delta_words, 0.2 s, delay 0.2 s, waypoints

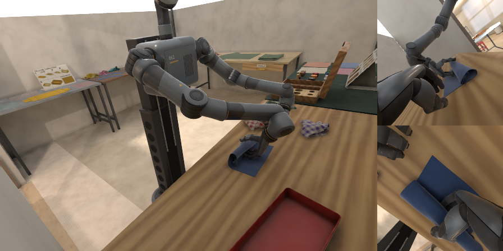R 210 535 746, -76 29 58, 23 96 -17, 31, tips 17 19 124, 26 71 124, 6 63 124, -15 72 121. L 375 530 834, -31 85 -43, 49 53 69, 22, tips 17 -28 124, 25 -66 124, 6 -66 125, -14 -67 121. Base. Camera 1379, -5 47 88, 99 11 0

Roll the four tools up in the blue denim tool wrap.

R left 5 down 2 away 2 tipaway 1 tipleft 1 open 18t500499500i501509500m500526500r500505500 L right 1 down 1 near 1 tipaway 0 open 1t500501500i500500500m500500500r500500500 B500500500
